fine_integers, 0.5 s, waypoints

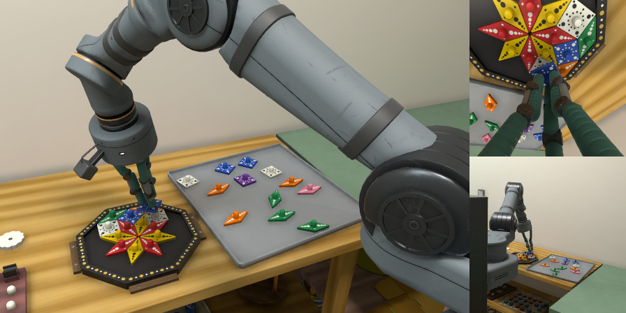R 655 240 66, 20 -21 -96, 32 94 -14, 11. Base. Camera -10 365 535, 79 -37 -49, -41 -91 3
65510,24038,6618,4475,28669,-2614,1100,0,0,0

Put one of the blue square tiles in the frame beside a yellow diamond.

61090,33461,6230,7127,28145,-3037,821,0,-1,0
